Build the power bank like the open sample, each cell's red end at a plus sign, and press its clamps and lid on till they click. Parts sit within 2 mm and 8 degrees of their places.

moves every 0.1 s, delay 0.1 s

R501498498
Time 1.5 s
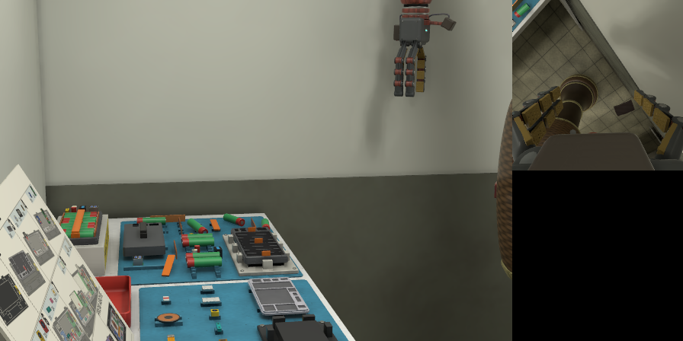C510 R594537705500600500542500591132e630391644

B501499503
B504498511
B509497521
B513495532
B517493543
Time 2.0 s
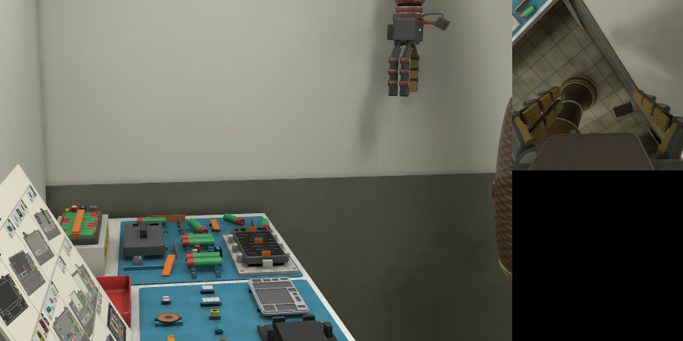C510 R588537704500600500538500592132e627391644

R499499499 B521491553
B524490561
B527489567
B530489573
B532488578
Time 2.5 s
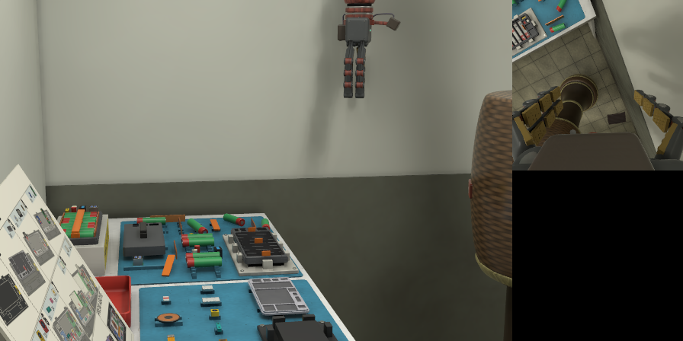C510 R557537694500600500518500598132e609391644

B533488581
B533488583
B533488583
B532488581
B531488577
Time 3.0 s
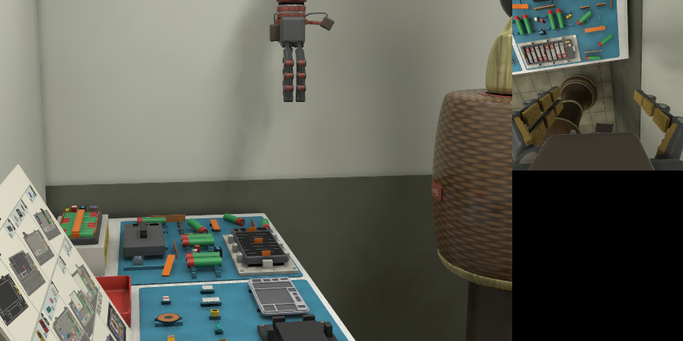C510 R518537669500600500488500599132e583391637

B529489572
B527489566
B524490559
B520492551
B516494541
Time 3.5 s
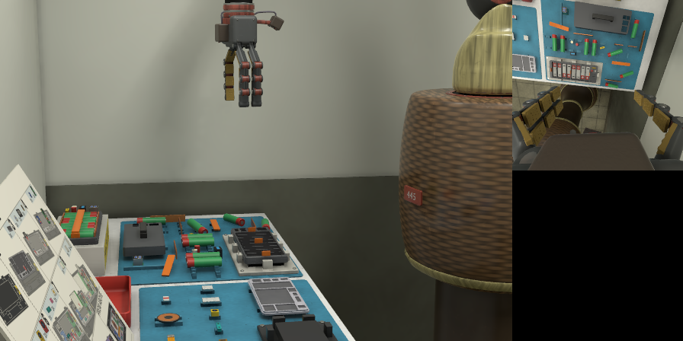C510 R492537642501600500465500593132e563391626

B512495530
B508496520
hold
hold
hold
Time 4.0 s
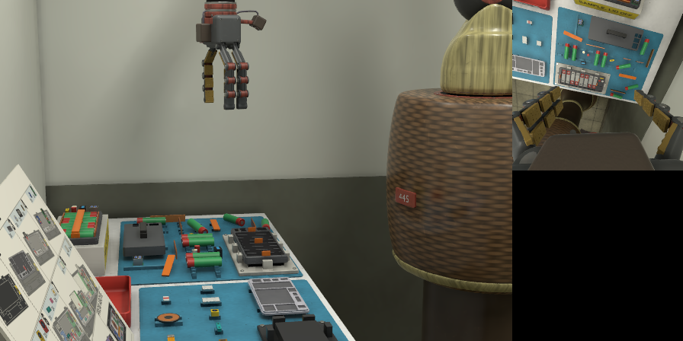C510 R485537631500600500457500590132e556390620

hold
hold
hold
R500501495500506500460
R500504489500514500460
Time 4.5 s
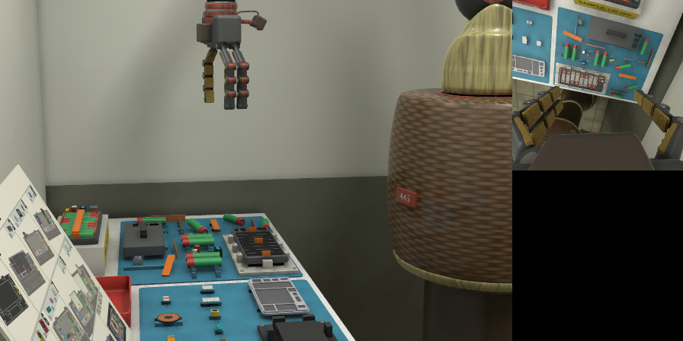C510 R485537631500600500458500591132e555391620

R499513480500525500460
R498523472500535500500
R496533467500541500500
R494540465500544501500
R495547464500546501460
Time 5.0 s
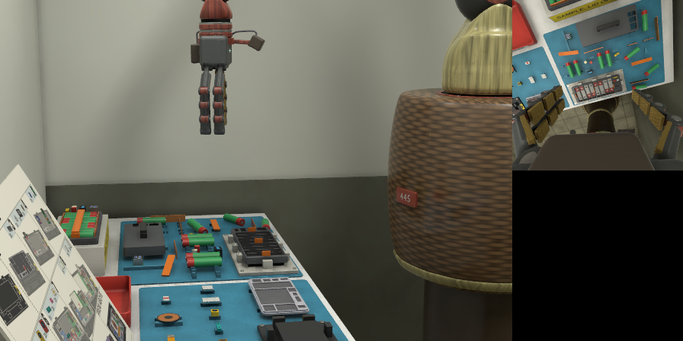C510 R483549618501600501514499599122e548396615

R496551464500546501460
R496554465500546501462
R496558465500546501500
R496559466499544501500
R496556469499540502500
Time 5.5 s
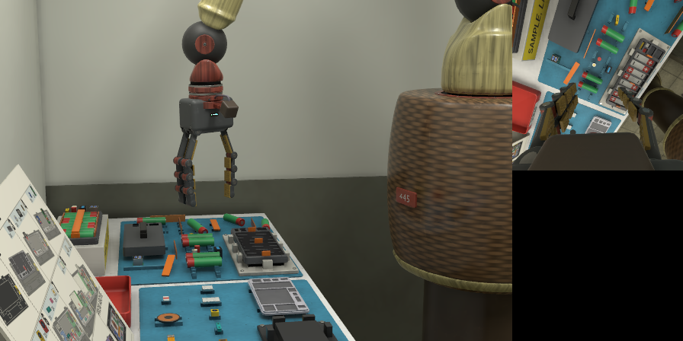C510 R481578600502600501583498555077e531414605

R497542477499530502500
R499528485499519501500
R500514493499509501500
R501507498500503501500
R501503500
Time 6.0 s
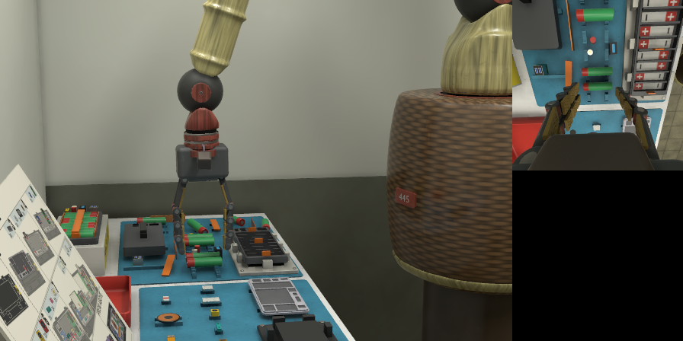C510 R479596591501600500598499519072e522431597

R500502500
hold
hold
hold
hold
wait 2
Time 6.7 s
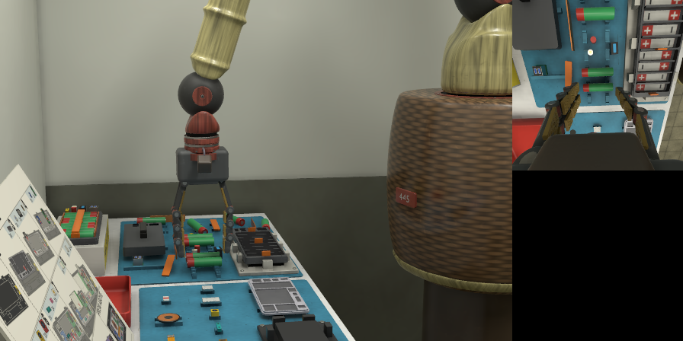C510 R479597591501600500598499519071e521432597

R502498500
R502497500
R502497500
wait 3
R501500501500501501500
R501501502499501501500
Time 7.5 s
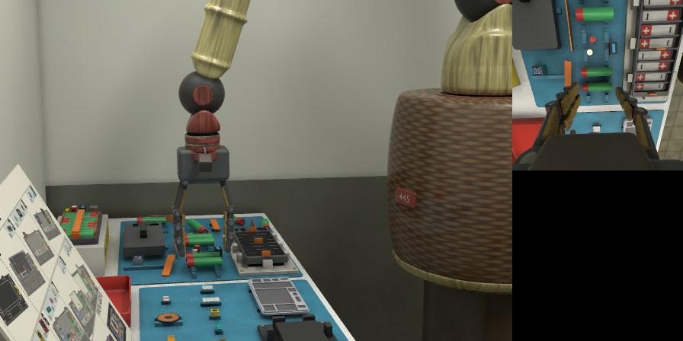C510 R479597591501600500598499519071e521432597

R501504502
R501506501
R501507501
R501505500
R501503500
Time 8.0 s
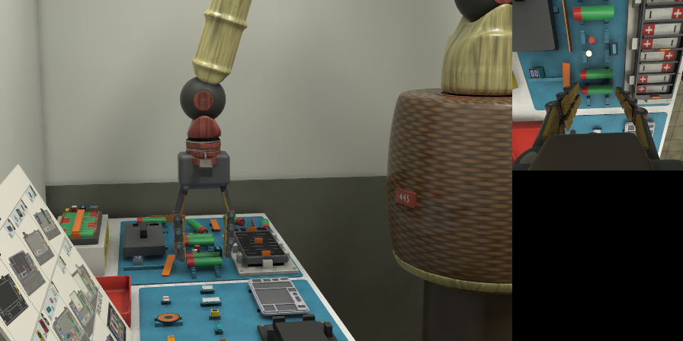C510 R479600592500600499598500518072e520434598

R501501500
hold
R501499500
R501499500500500500489
hold
hold
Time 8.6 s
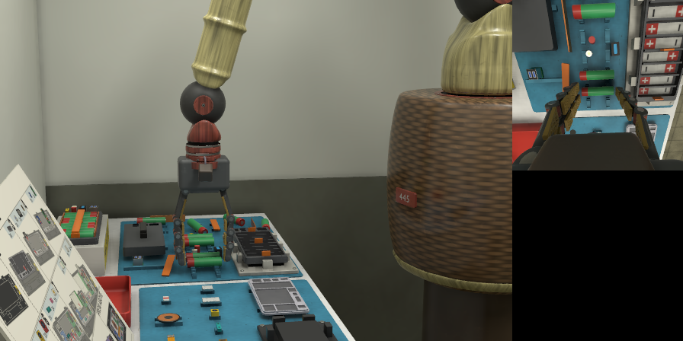C510 R479601592500600499598500518071e520435598

hold
hold
hold
hold
hold
R502491500
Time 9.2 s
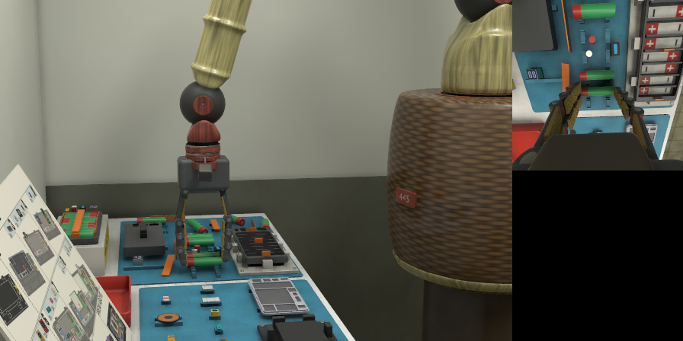C510 R479601592500600499598500518064e520435598

R503484500
R507481501
R517484502
R532484505
R544484506
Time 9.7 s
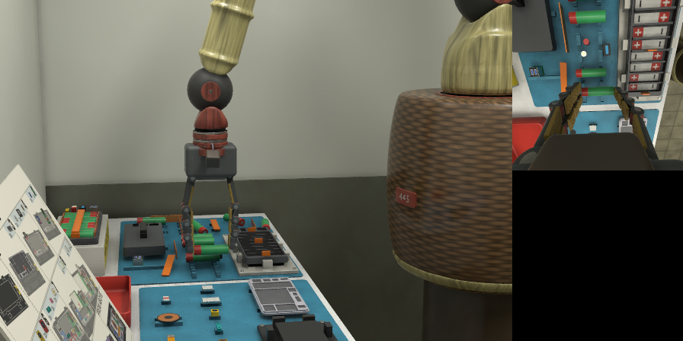C510 R484595592500600499598500518064e523429598

R550486507
R549490507
R538496506
R523501504
R511505502
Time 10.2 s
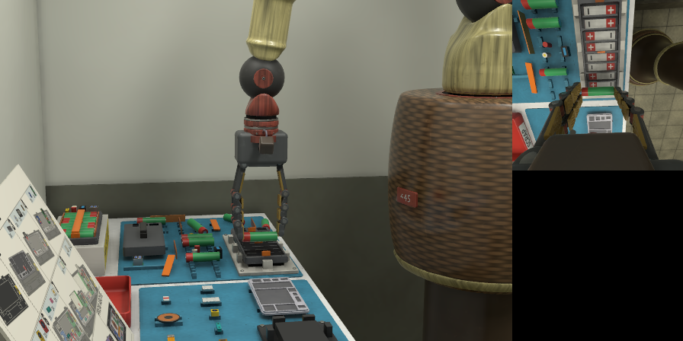C510 R506590596499600499598501518064e532420600

R503505500
R501503500
R501501500
hold
hold
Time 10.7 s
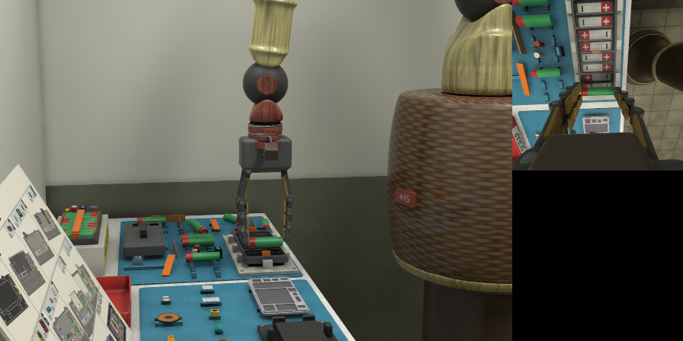C510 R508593596500600499598500518064e531421600

R501499501
hold
R501499500
hold
R501499500
R500500500
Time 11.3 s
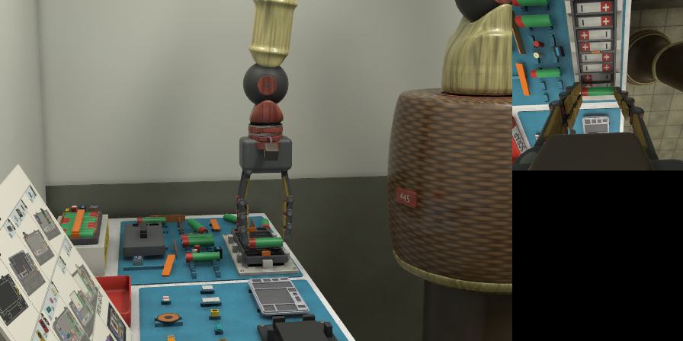C510 R508593596500600499598500518064e531422600

R500504500
R500508500
R501510500
R501508500
R502505500
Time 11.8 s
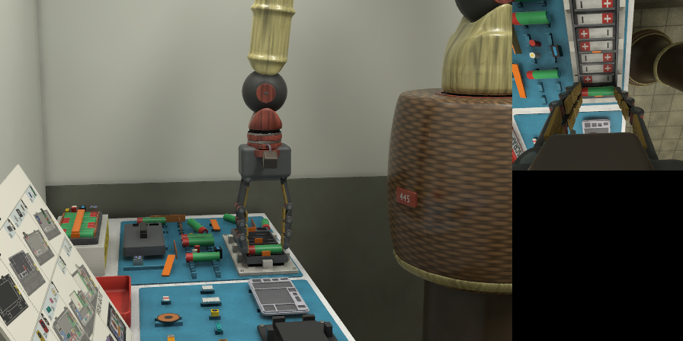C510 R507597596500600500598500518064e529425599

R502502500
hold
R501499500
hold
hold
R501499500501500500510
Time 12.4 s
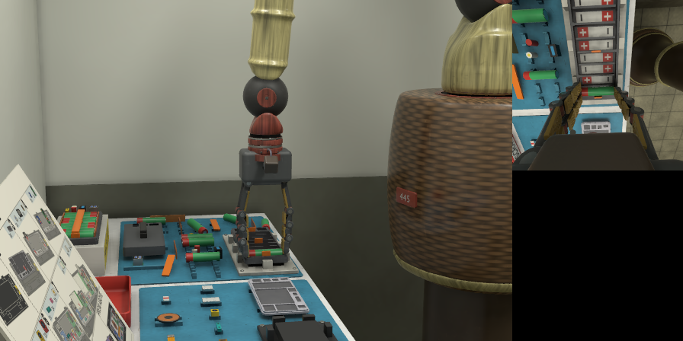C510 R507598596500600499598500518064e528427599

R502499501501500500506
hold
R501498500
hold
hold
